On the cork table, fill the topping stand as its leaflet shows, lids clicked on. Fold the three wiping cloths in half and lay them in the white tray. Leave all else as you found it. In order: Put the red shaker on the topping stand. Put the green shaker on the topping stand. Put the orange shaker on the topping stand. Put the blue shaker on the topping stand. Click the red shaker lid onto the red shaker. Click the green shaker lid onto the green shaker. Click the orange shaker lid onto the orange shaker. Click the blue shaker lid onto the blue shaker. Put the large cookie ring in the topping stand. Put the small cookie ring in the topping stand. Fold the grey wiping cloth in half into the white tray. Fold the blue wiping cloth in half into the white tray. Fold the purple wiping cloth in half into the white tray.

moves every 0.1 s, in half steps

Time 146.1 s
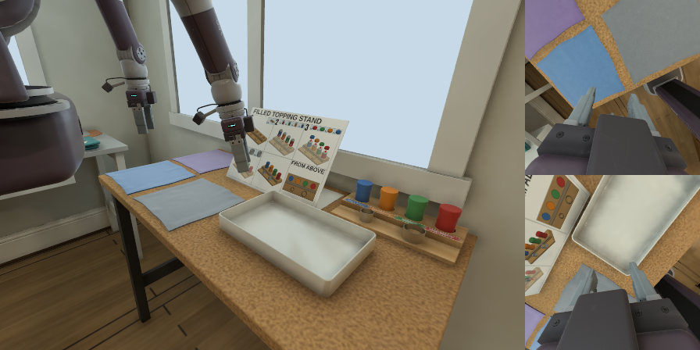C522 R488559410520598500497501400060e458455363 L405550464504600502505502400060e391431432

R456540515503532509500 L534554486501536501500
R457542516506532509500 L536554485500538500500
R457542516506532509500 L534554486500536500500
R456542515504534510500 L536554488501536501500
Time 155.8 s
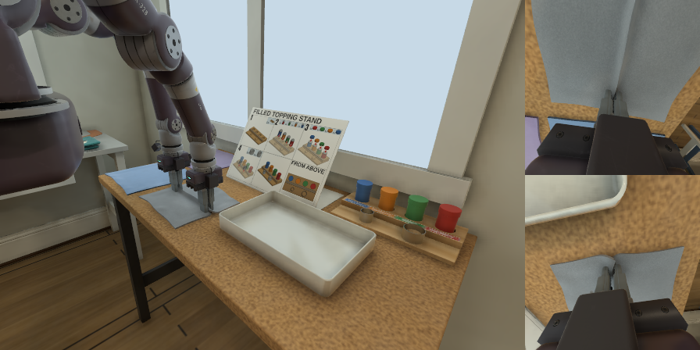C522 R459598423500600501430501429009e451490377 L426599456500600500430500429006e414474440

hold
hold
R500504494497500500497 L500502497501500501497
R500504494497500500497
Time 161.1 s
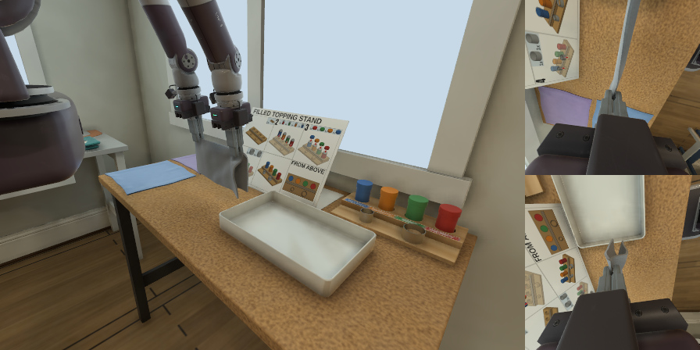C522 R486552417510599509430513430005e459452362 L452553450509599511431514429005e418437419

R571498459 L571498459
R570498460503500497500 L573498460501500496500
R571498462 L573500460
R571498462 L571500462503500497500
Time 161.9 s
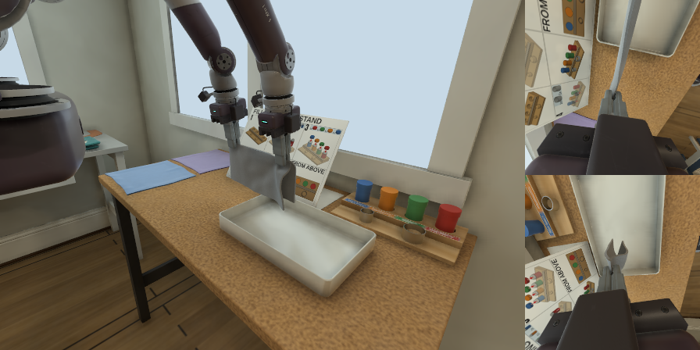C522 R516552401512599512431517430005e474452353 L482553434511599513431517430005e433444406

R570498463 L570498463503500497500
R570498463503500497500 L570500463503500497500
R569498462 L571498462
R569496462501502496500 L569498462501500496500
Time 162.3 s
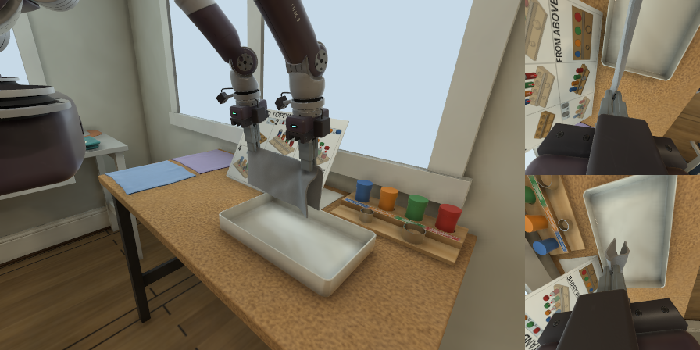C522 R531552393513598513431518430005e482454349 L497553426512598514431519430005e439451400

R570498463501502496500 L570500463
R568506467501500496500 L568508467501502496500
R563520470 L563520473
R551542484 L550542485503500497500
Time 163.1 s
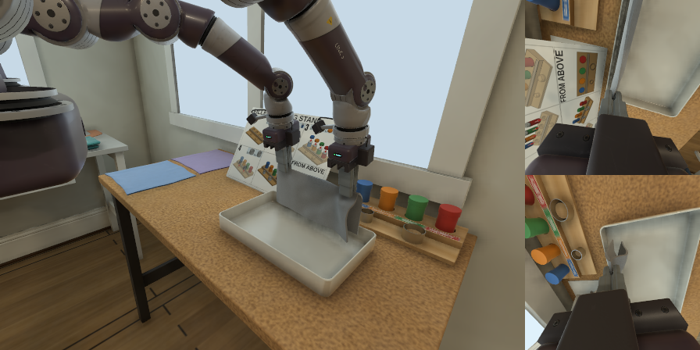C522 R551565386514598514431520430005e494470346 L517566419514598516431521430005e448478395

L501506501
hold
R497496500501500499500
hold
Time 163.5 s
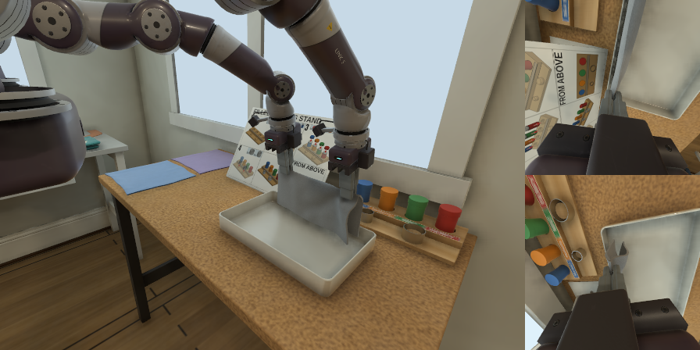C522 R552566386515598514431520430005e494471346 L518567419514598516431521430005e448481395

R497498500
hold
hold
R496496501 L493498501
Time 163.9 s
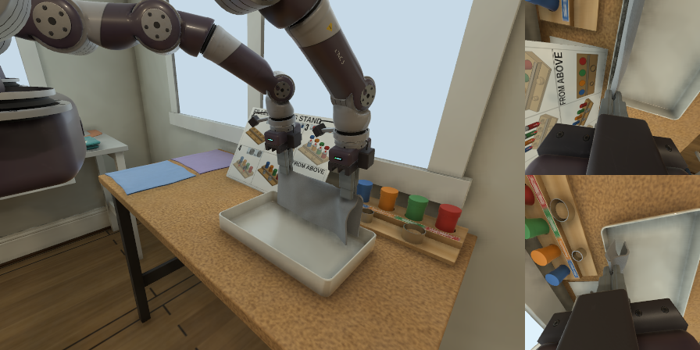C522 R552566386515598514431521430005e494471346 L518567419514598516431521430005e448481395

R494496503 L493496504
L494496503
hold
hold
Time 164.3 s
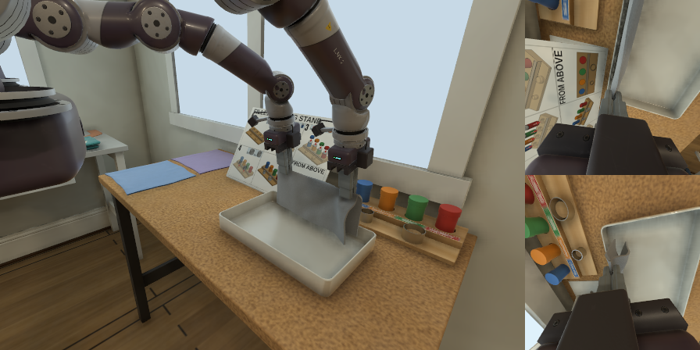C522 R551566386515598514431521430005e494471346 L518567419514598516431521430005e448481395

hold
hold
hold
R496502499501500499500 L494504500
R494510497 L494510497500500497500
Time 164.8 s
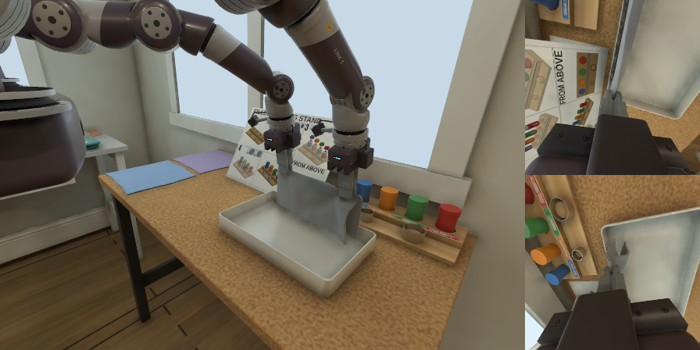C522 R551566386515598514431521430005e494471346 L518567419514598516431521430005e448481395

R492516494504500499500 L493516496501500496500
R489516491506500497500 L490518493503500494500
R483514486506500494500 L485516487504500496500
R480508483506500494500 L480510483504500496500
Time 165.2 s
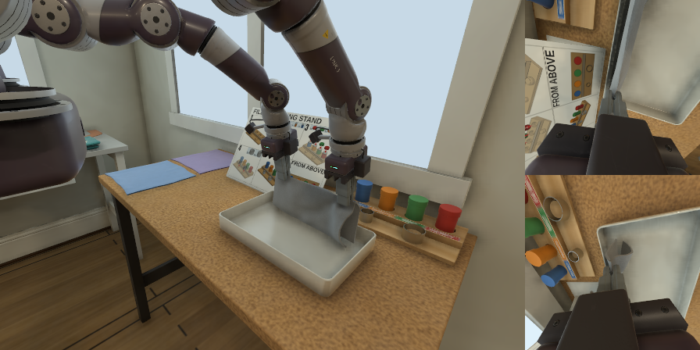C522 R550570385517597518432524431005e493471345 L516572418517597517432524431005e448479394

R479506481504500496500 L479506481504502496500
R480506483504500496500 L479508481504502496500
R480508483504500496500 L479508481504500496500
R480508483504500496500 L479508481504500496500
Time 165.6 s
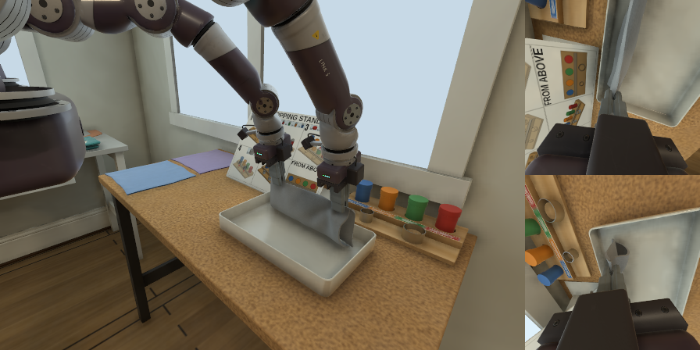C522 R546572381519596521433528432005e491469342 L512574414520596520433528432005e448473392

R480508483504500496500 L480508483504500496500
R480508483504500496500 L482508481504500496500
R483506486 L485506484
R487502490501500496500 L487502490501500496500
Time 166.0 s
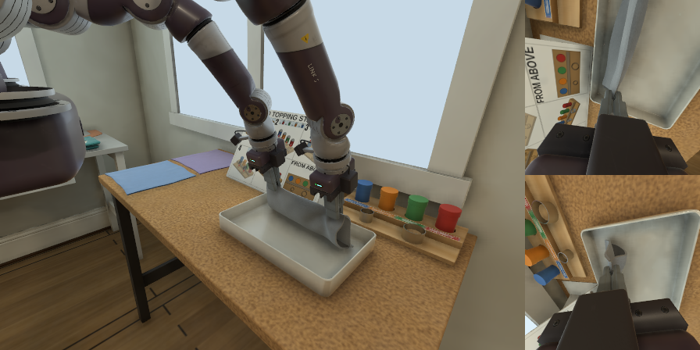C522 R542574378522595523433532433005e489469340 L509575410522595523433532433005e448470389

R493500496
L496498499
hold
hold
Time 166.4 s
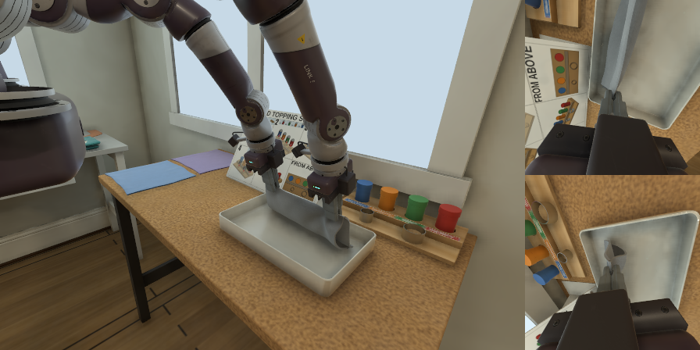C522 R542575377523595523434533433005e488469339 L508576410523595523434533433005e448470389

R493504496 L493504496
R489510491501500499500 L489510491501500499500
R483516486 L485518487504500499500
R480520483503500497500 L483522483
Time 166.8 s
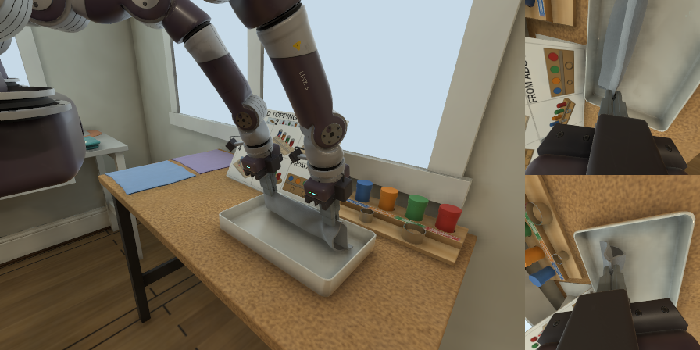C522 R540578375523594524434533433005e488470339 L506579408523594524434534433005e448470388

R481524480503500497500 L480526483503500497500
R482524481503500497500 L480524483503500497500
R480524483 L479526481503500497500
R479524481503500497500 L482526481503500497500
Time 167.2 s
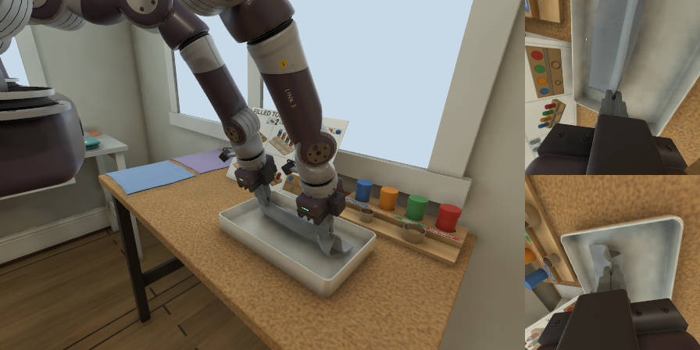C522 R536583371525594525434535433005e485474336 L503585404525593526434536434005e448473385

R479526481 L480524483
R479524481 L479524481501500499500
R479524481501500499500e490520490 L481524480503500497500e499510493
R479524481 L482526481
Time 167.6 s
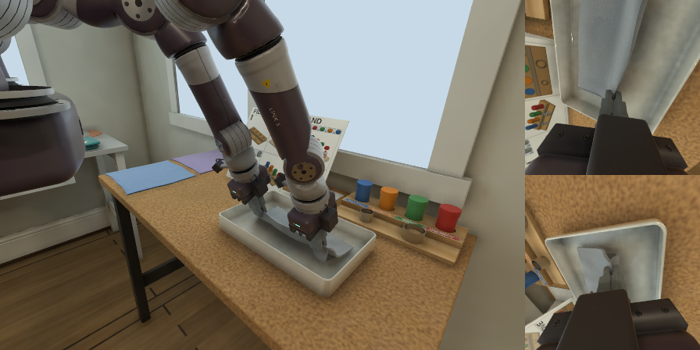C522 R532589367525593527435537434005e482478333 L499590400526593527435537434005e448476382

R479526481 L480526483
R480524483e490522490 L480526483
R483518486500500497500e494516494 L483518486
R487512490 L487512490
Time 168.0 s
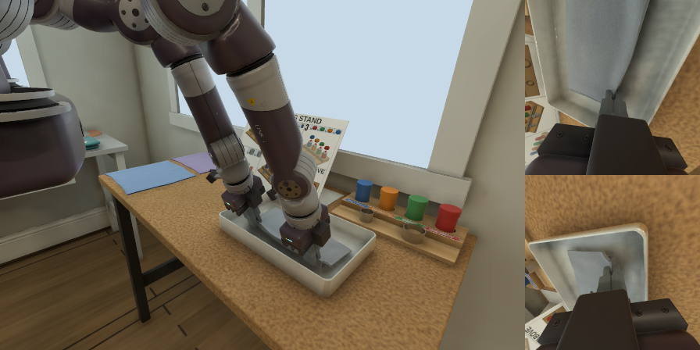C522 R529594364526593527435537434005e480482331 L496595397526593527435537434005e448480380

R493506496 L493504496
hold
hold
hold
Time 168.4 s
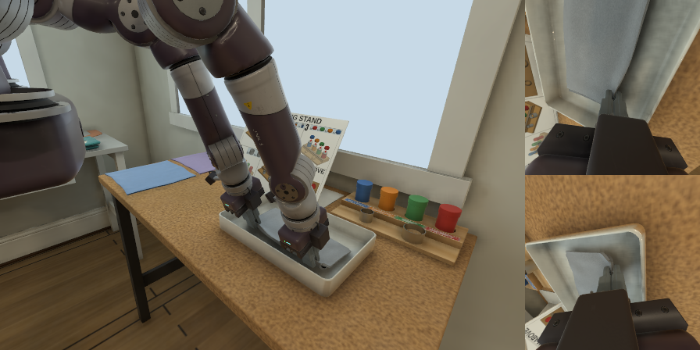C522 R529595364526593527435537434005e479483331 L496596397526593527435537434005e448480380

R497496500500500500513 L497498500500500500513
hold
R497498500
L497498500
hold
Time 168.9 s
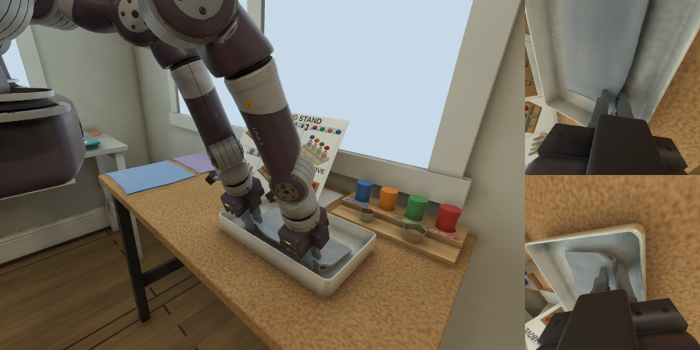C522 R529595364526593527435537434018e479483331 L496596397525593527435537434018e448480380

hold
R494486497 L494486497
R492474494499500501500 L490474493499500499500
R487460490 L485460490497500500500
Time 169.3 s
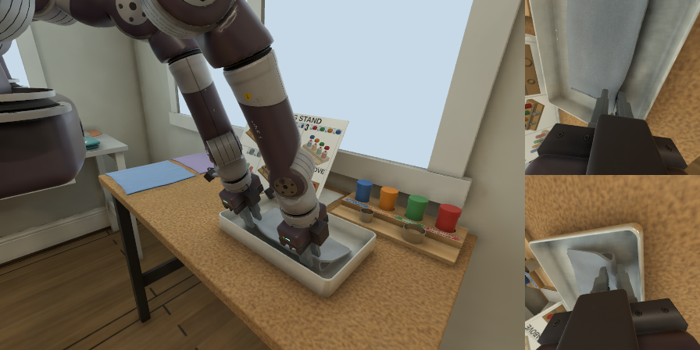C522 R528591363526593526435537434018e479481330 L495593396526593527435537434018e448478379

R486452488497502503500 L483452488496500501500
R489448491494502506500 L485448490493500507500
R496446496490500510500 L489448494490500510500
R499444499487500513500e566412539 L493448498487500513500e501470507
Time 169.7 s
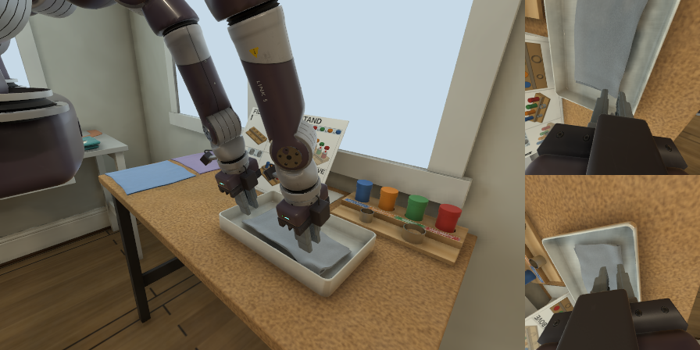C522 R527581361522595522433531432018e482468332 L493582394522595522433531432018e447467380

R497444500486500514500 L496446501486500514500
R497444500486500514500 L493446498486500514500
R496448499487500513500 L493448496486500514500
R494458497490500513500e532450522 L496456496488500511500e496482507
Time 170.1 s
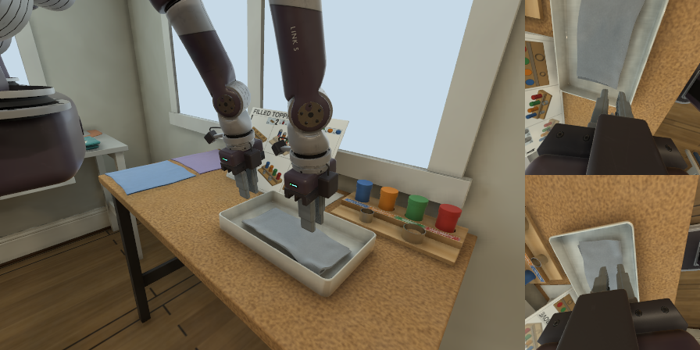C522 R527570361513598513431518430018e495450340 L493571394513598513431518430018e445458383

R494470497491500508500 L497468497490500507500
R494484497 L496482499
hold
hold
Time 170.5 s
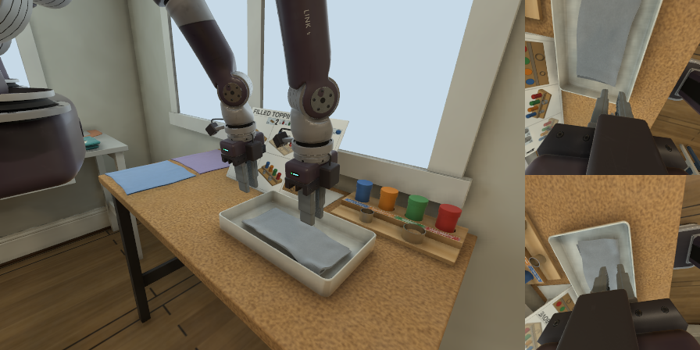C522 R526567361510599510430514430018e496446342 L493568394511599510431515429018e444455384

hold
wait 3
L499498499
hold
hold
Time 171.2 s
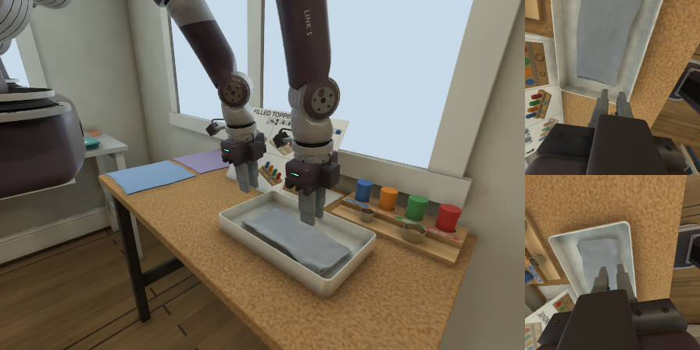C522 R526567361510599510430514430018e496446342 L493568394511599510431515429018e444456384

hold
B500503500
B500512500
B500525500
L491498506 B500538500
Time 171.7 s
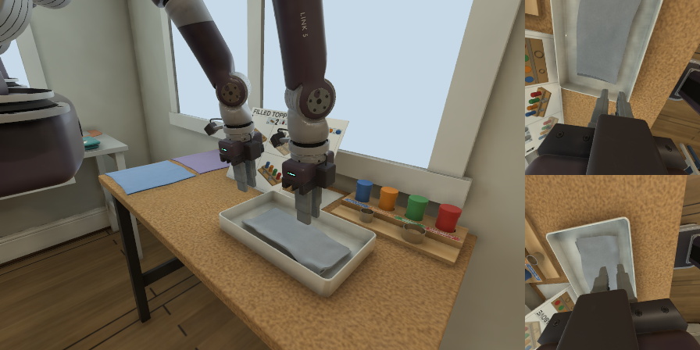C522 R523568364510599511430514430018e492446345 L490569396510599510431515429018e440455387

B500549500
B500558500
R497496500500500500500 B500564500
R500498497 B500566499
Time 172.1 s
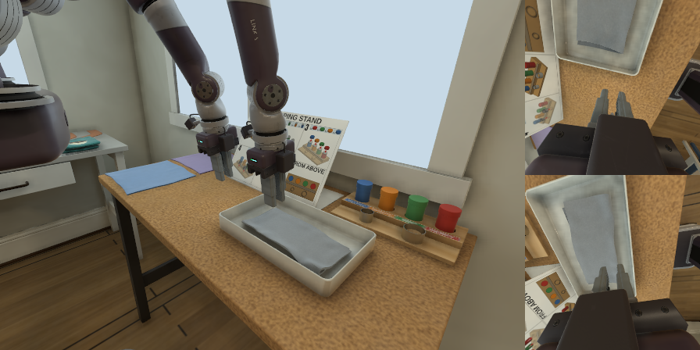C522 R506567381510599510430514430018e476446362 L473568414511599510431515429018e424455403

B500565499
B500561500
B500554500
B500544500
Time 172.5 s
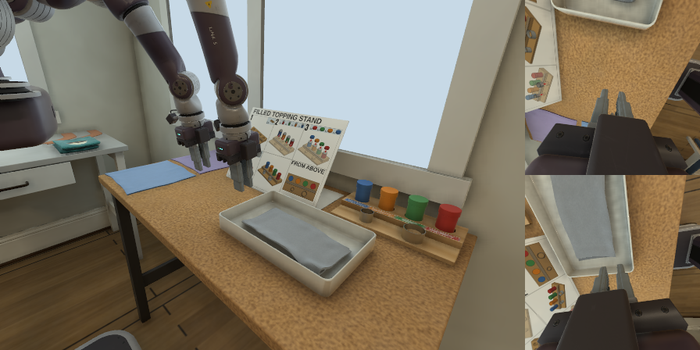C522 R488567398510599510430514430018e458446379 L455568431511599510431515429018e406456421

B500533500
B500520500
hold
hold
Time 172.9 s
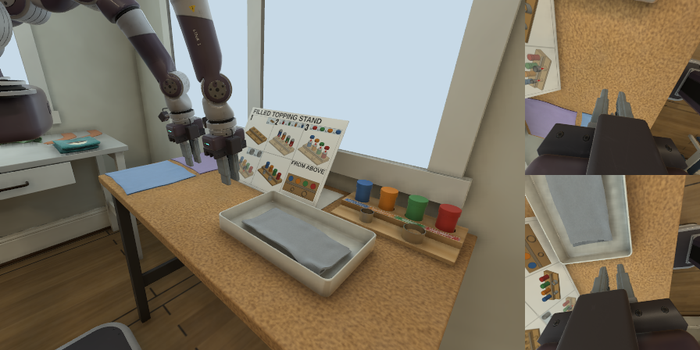C522 R481567405510599510430514430018e451446385 L448568438511599510431515429018e400456427

hold
hold
hold
hold
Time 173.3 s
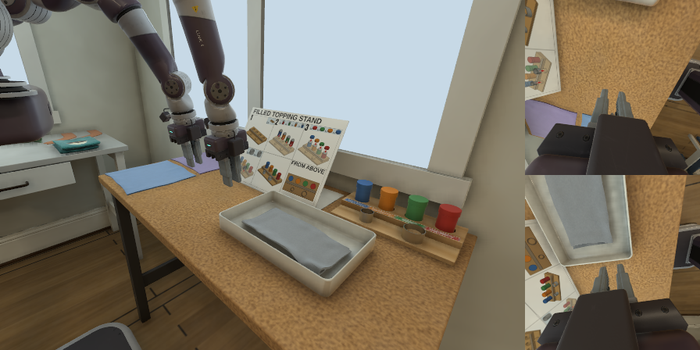C522 R482567404510599510430514430018e452446385 L449568437511599510431515429018e400456427

hold
hold
R480498514500500500540 L480498514500500500540
R460498533499500501540 L460498533499500501540
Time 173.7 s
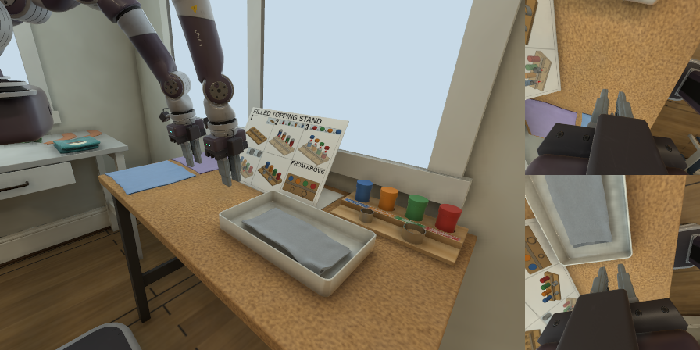C522 R481567405510599510430514430035e451446386 L448568438511599510431515429029e399455428

R440498553499500501524 L438500554497500503531
R427500565497500503500 L425500567497500503500
R420500569497500503500 L418500571497500503500
R418500571497500503500 L420500569497500503500
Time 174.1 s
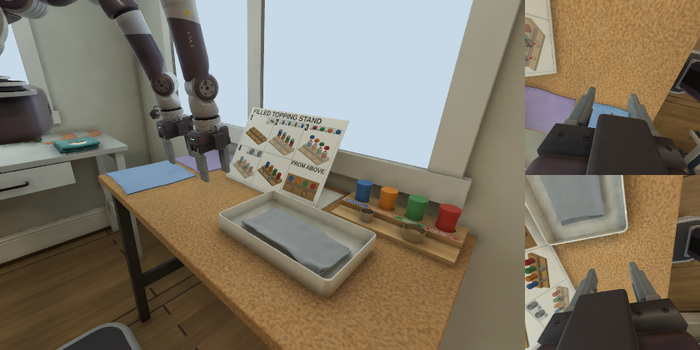C522 R467567418508599508430512430059e444445397 L434569451509599508430512429060e395450438

R420500569497500503500 L420500567499500504500
R421500571497498503500 L420500569499500504500
R420500572499498504500 L418500571499500504500
R418500571499500504500 L418500571499500504500
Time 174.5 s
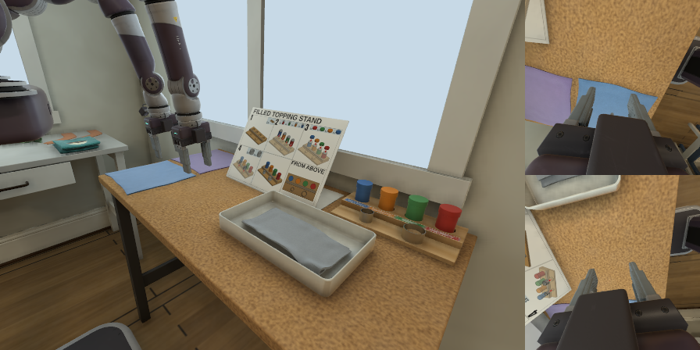C522 R451568433506600506430509429059e432446408 L417569466507600506430509429060e388447450

R418500571499500504500 L420500569499500504500
R420502569 L420500569499500504500
R420502569499500504500 L423500570497498503500
R421502568497500503500 L421500571499498504500
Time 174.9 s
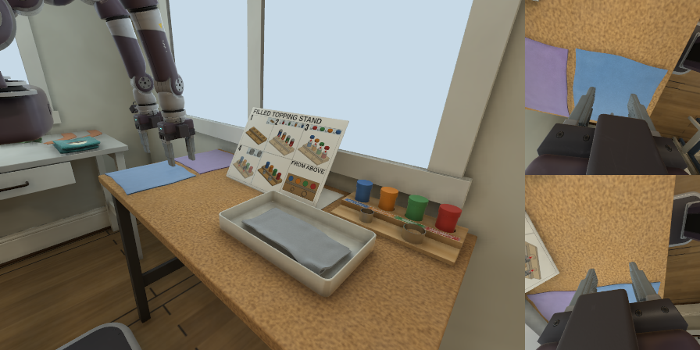C522 R435568448505600504430506429059e420449417 L401569481505600504430506429060e379446463

R421504571499500504500 L421506571499500504500
R423514570499500504500 L421512568499500504500
R428534564499500504500 L428532564499500504500
R435552560499500504500 L435550560499500504500
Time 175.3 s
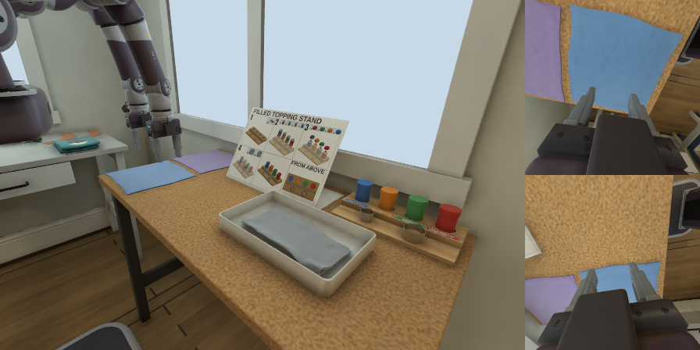C522 R419572463503600502430503429059e409456424 L386573495503600502430503429060e369449475

R441564554499500504500 L443564556499500504500
R445566550 L447566552499500504500
R457556539500500503500 L456554540
R470538526 L468538528500500503500
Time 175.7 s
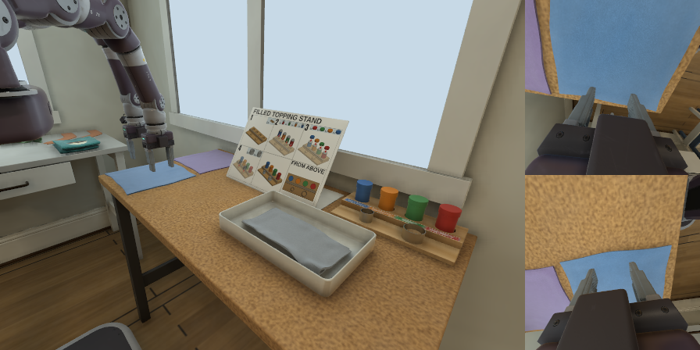C522 R408585473501600499430500429059e402473430 L375586506501600500430500429060e362462485

R484518512 L484518512
hold
hold
hold
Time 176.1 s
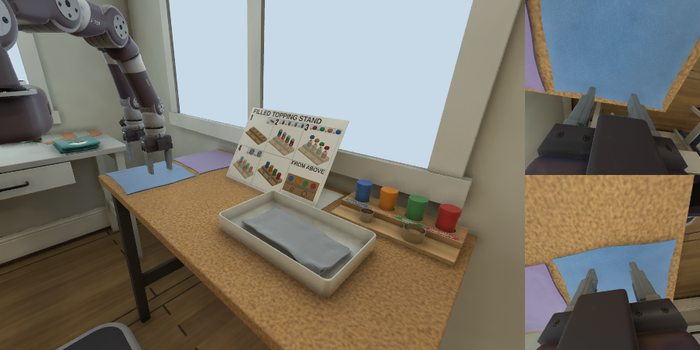C522 R406587475500600500430500429059e401476431 L373588508500600500430500429060e361465486

hold
hold
R503500497
L501498496
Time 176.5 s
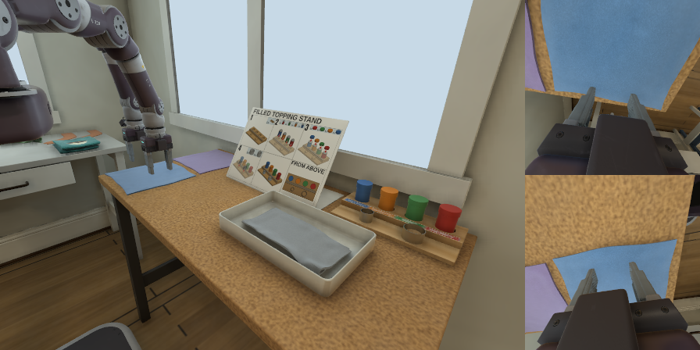C522 R406587475500600500430500429059e401476431 L373588508500600500430500429060e361465486

hold
hold
hold
R499512496 L501512499
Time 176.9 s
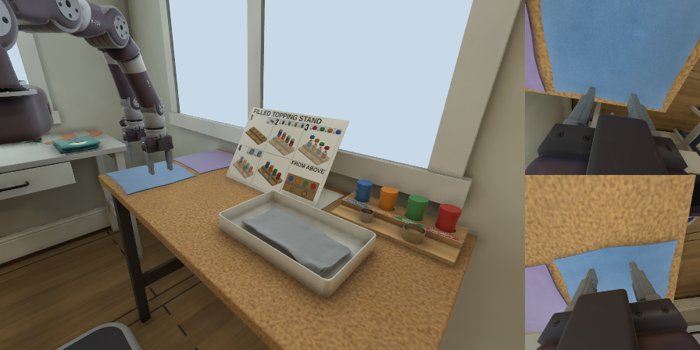C522 R407587475500600500430500429059e402476431 L373589508500600500430500429060e361465486

R497528497 L501528499
R497538497500498503500 L501536499
R499534499 L500532500501500499500
R499520499 L499520499
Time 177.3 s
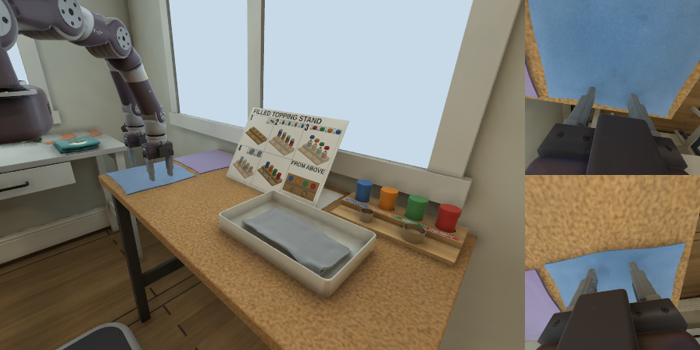C522 R406594475499600500430499428059e402483431 L373595508500600500430500429060e362471487

hold
hold
hold
hold
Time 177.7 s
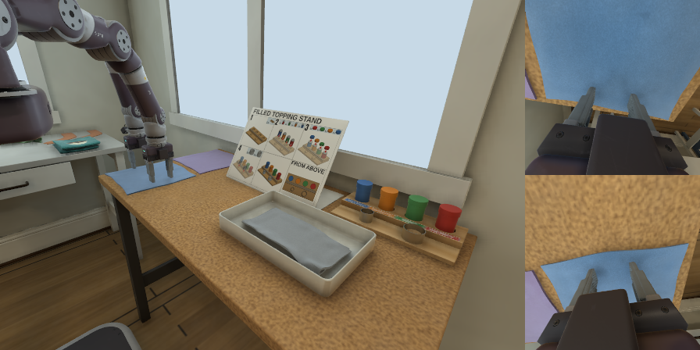C522 R406595475499600500430499428059e402484431 L373596508500600500430500429060e362472488

hold
R500504497 L501502499
R500508497 L500508497
R500510497 L500510497
R500508497 L500510497
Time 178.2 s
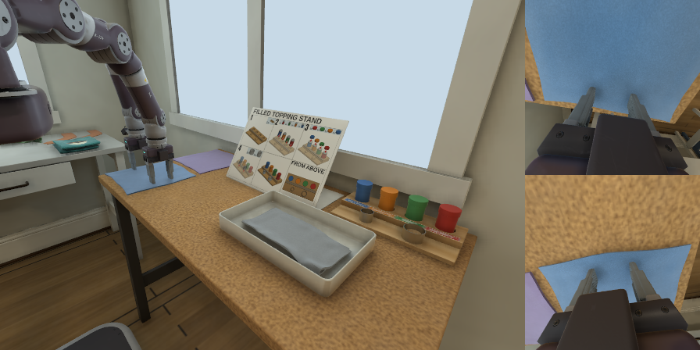C522 R406597475499600500430499428059e402486431 L373598508500600500430500429060e362474488

R500508497 L501508499
R500508497 L500508497
hold
hold
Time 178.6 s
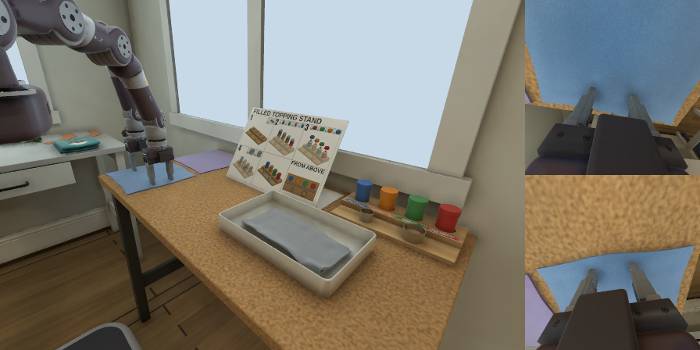C522 R406598475499600500430500428059e402487431 L373599508500600500430500429060e362475488

R500504497500500500497 L500502497500500500497
R500504497500500500496 L500502497500500500508
L500502497500500500497
R500504497500500500497
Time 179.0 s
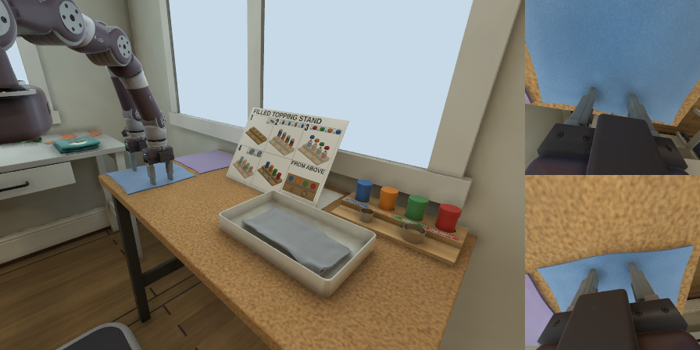C522 R406598475500600500430500428056e402487431 L373599508500600500430500429056e362475488

L500502497500500500497
R499504496500500500497
L500502497500500500497
R499504496499500501497
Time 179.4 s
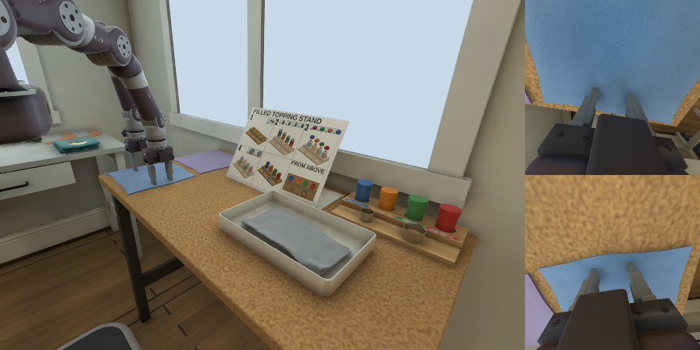C522 R406598475500600500430500428052e401487431 L373599508500600500430500429051e362476488

L500502497500500500497
R499504496500500500497
L500502497500500500497
R500504494500500500497
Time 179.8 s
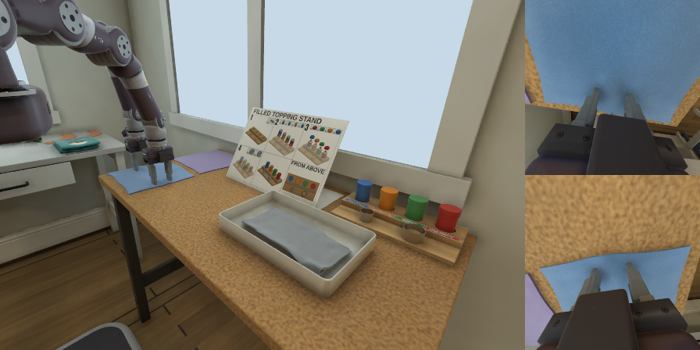C522 R406598475500600500430500428048e401487431 L373599508500600500430500429047e362476488

L499502499500500500497
R500504494499500501497
L500502497500500500497
R500504497500500500497
